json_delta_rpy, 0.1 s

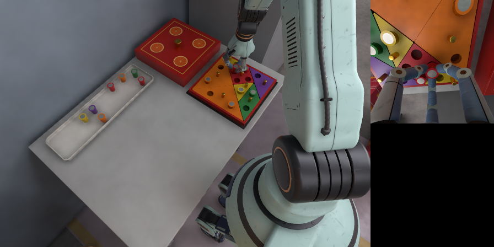R 308 -381 835, 0 0 -100, 81 -59 0, 19, tips 0 -18 145, 15 9 145, -15 9 145. Base. Camera 84 231 1514, 30 -37 -88, -79 -61 -1

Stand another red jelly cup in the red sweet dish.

{"arm": {"position": {"x": -0.4, "y": 0.1, "z": -4.4}, "grip": 0.03}}
